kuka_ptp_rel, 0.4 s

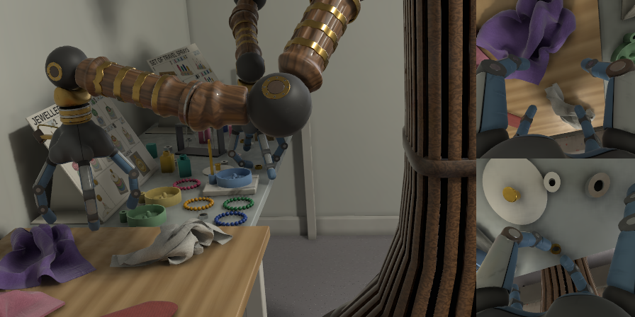R joints 44 74 -133 128 48 -70 -101, 384 -132 7, 0 0 -100, -94 -34 0, 31, tips 0 -25 163, 146 0 157, 0 26 163, -146 0 158. L joints 67 50 -75 95 49 -104 130, 656 451 122, 0 0 -100, 38 -92 0, 137, tips 0 78 179, 78 0 179, 0 -78 179, -78 0 179. Torso joints 415. Base. Camera 173 1620 566, 14 -95 -29, -99 -12 -9

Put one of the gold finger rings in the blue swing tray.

R: PTP_REL {A1 -0.05, A2 -0.27, A3 -0.29, A4 -0.55, A5 -0.26, A6 0.32, A7 -0.16}
R: GRIP(14.2)
R: SET_thumb({thumb_x 0.0, thumb_y 6.1, thumb_z 0.2})
R: SET_middle({middle_x 0.0, middle_y -4.5, middle_z 0.6})
L: GRIP(137.4)
